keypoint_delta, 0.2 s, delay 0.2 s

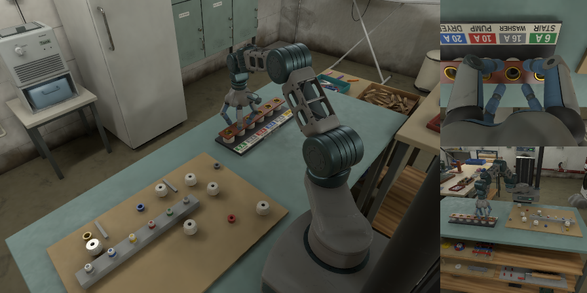R 48 695 1003, 0 100 0, -100 0 0, 57, tips 0 -38 157, 37 0 157, 0 38 157, -37 0 157. Base. Camera 771, -3 64 77, 100 4 0

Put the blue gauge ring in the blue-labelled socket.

R454474448505499499496499499t500500500i500500500m500501500r500500500 B500500500
